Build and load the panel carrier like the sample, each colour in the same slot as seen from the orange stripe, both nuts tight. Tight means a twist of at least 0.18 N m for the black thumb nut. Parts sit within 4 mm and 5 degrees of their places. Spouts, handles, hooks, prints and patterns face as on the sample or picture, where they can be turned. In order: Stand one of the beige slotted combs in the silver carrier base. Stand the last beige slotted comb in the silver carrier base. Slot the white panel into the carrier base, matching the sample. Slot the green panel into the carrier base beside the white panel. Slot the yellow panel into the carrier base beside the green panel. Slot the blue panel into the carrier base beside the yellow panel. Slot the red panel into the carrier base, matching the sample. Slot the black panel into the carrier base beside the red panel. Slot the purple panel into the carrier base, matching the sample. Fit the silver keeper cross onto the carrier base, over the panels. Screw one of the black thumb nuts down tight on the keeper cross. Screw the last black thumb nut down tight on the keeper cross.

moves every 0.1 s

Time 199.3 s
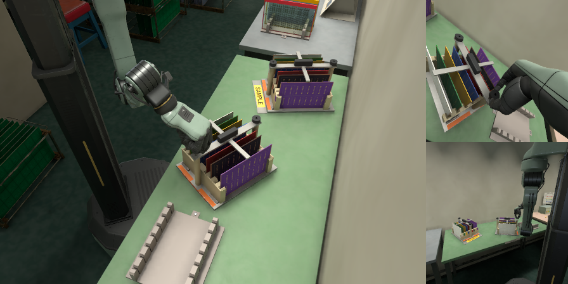C547 R486678407500600500594500465011t520535648i521576650m508554576r487552567e427674473

R499506500
R500505500
R500505500
R500505501
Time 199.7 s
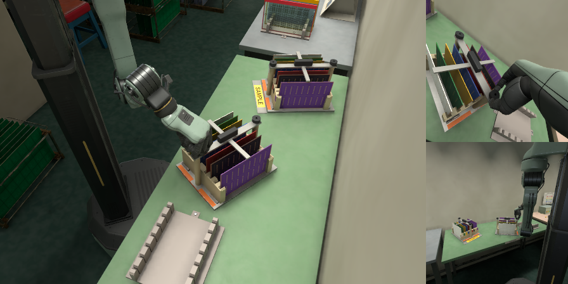C547 R486681407500600500594500465011t520535648i521576650m508554576r487552567e426675474

R500504501
hold
hold
R500501500500506500500t502511497i502489497r500500501
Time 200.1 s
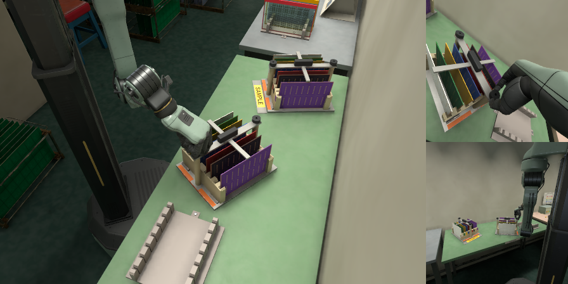C547 R486681407500600500593500464011t519535648i521576649m508554576r487552567e426675475

R500502500500512500500t503518495i503482495
R500502501500514500500t503521494i503480494
R500502501500513500500t502516496i502485496
R500502500500507500500t501505499i501495499
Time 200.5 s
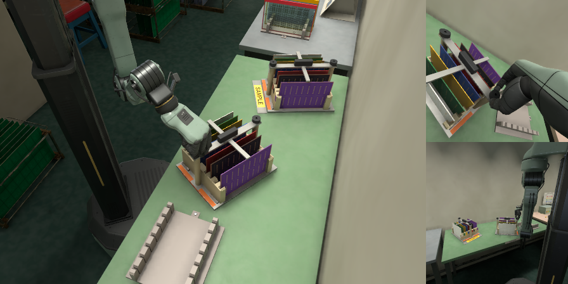C547 R486681407500600500585500447010t519536648i521576650m508554576r487552568e425675479

Rt500499500i500501500
hold
Rt501499500i500501500
R500501500500501500500t501499500
